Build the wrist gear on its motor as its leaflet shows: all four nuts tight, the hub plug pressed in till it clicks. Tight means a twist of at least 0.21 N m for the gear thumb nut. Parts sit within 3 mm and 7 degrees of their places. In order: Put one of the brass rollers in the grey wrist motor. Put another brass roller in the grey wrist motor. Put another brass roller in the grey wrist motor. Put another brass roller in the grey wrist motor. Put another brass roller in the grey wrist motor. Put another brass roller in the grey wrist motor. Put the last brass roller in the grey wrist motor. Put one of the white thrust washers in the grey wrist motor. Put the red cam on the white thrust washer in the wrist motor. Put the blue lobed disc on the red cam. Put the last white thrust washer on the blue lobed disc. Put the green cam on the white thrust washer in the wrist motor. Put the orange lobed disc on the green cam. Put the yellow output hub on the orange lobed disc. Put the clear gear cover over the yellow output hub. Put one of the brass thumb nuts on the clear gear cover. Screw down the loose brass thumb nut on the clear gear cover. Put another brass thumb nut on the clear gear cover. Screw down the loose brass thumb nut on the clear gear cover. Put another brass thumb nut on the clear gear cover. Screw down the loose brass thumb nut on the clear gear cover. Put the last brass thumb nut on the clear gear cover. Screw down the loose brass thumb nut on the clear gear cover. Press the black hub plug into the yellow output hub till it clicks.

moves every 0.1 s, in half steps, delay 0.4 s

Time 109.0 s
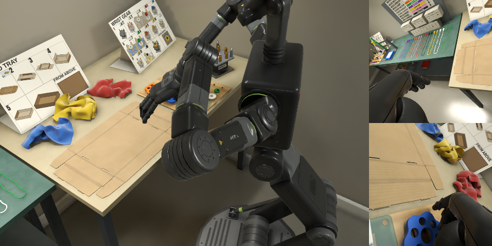C540 R479757611500600500401500490068t515490624i515604624m507543574r490540566l478539560e556656638 L482670466500600500600500507096t515512623i521394624m504394625r487393622l472396602e501640391

hold
hold
hold
hold
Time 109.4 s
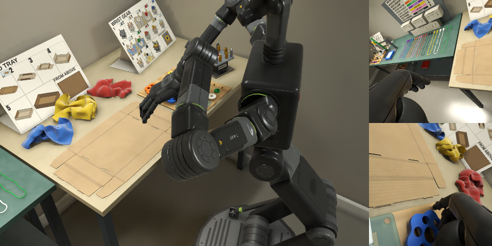C540 R479759611500600500401500490070t515489623i515604624m507543574r490540566l478539560e555658637 L482670466500600500600500507096t515512623i521394624m504394625r487393622l472396602e501640391

hold
R502498500
hold
hold
R500500500
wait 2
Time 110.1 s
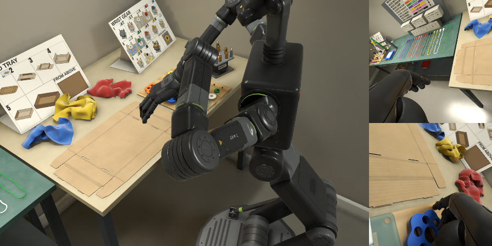C540 R479759611500600500401500490069t515489623i515604624m507543574r490540566l478539560e555658637 L482670466500600500600500507096t515512623i521394624m504394625r487393622l472396602e501640391

Rt500506501i500492501
hold
Rt500506501i500493501
Ri500495500
Ri500495500
Rt500501501i500496501
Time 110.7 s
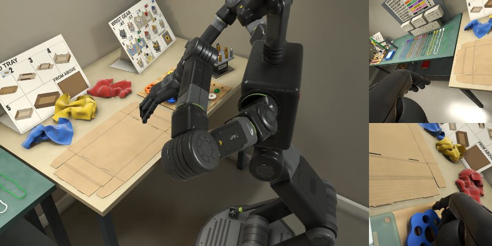C540 R479760611500600500401500490068t515490624i515602625m507543574r490540566l478539560e555658638 L482670466500600500600500507096t515512623i521394624m504394625r487393622l472396602e501640391

R500498500t500509502i500490501m500500497r500500498l501500498
Rt500518502i500483501r500500497
Rt501520503i501481501m500500497l501500497
Rt500520502i501481500m500500497r500500497
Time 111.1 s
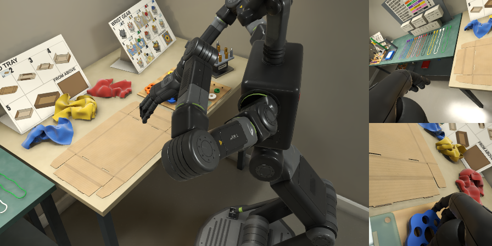C540 R479760611500600500401500490059t515495625i515594625m507543574r490540566l478539560e555658638 L482670466500600500600500507096t515512623i521394624m504394625r487393622l472396602e501640391

Ri501480500m500500497r500500497l501500498
Rm500500497l501500498
Rm500500497r500500497l500500498
R500494500
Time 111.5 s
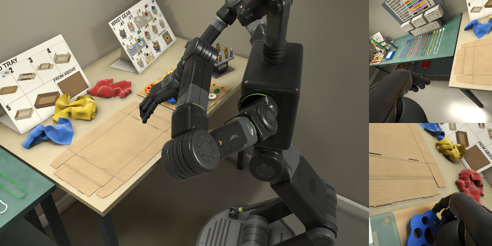C540 R479759611500600500401500490055t515497626i515592626m507543572r490540564l479539557e555658638 L482670466500600500600500507096t515512623i521394624m504394625r487393622l472396602e501640391

R502478502500502500500m500500497r500501497l500500498
R505456505
R516434520500508500500m500500497r500501498l500501498e527438493
R529420535502516500500e545426490
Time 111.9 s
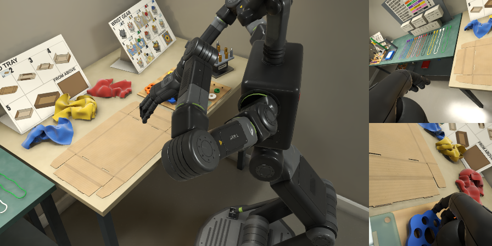C540 R479759611500600500401500490055t514498626i515592626m507544567r490540560l479539555e555658638 L482670466500600500600500507096t515512623i521394624m504394625r487393622l472396602e501640391

R547418557502522500500e563422487
R560422572500526500500m500501499r500501499l500501499
R568432583500528498500
R571444587500528498500
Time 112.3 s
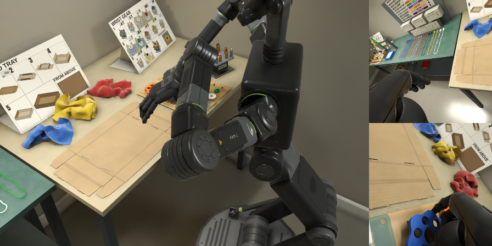C540 R480752613500600500400499492055t514498626i515591626m507544565r490541558l479540553e558651637 L482670466500600500600500507096t515512623i521394624m504394625r487393622l472396602e501640391

R573452590500528498500r499501499l500501499
R574458594500528498500
R576464596502528498500
R576470596502528498500
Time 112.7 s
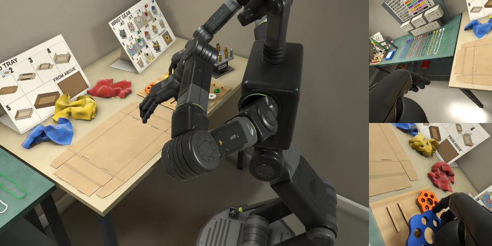C540 R493735629499600500401499512055t514498626i515591626m507544563r490542557l478541551e575632632 L483670466500600500600500507096t515512623i521394624m504394625r487393622l472396602e501640391

R579478598502530498500
R577484598500530498500
R576494596500530500500
R574504594502530500500
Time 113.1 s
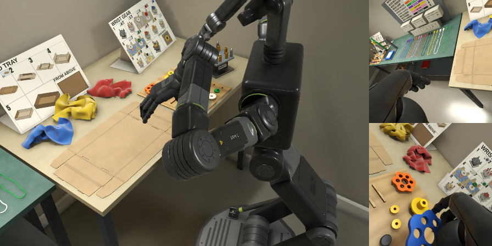C540 R506728645499600500404499528055t514498626i515591626m507544563r490542556l478542551e579621625 L483670466500600500600500507096t515512623i521394624m504394625r487393622l472396602e501640391

R566518582500528500500
R553528566500524498500
R534538543500518498500
R516538521502510500500
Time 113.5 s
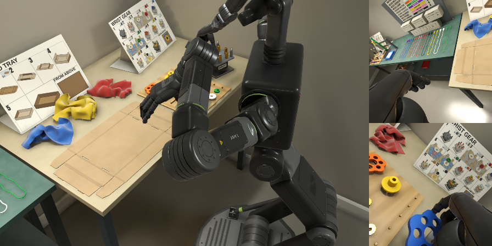C540 R524725668499600500414499550055t514498626i515591626m507544563r490542556l478542551e577617621 L482670466500600500600500507096t515512623i521394624m504394625r487393622l472396602e501640391

R503524508502504500500
hold
hold
hold
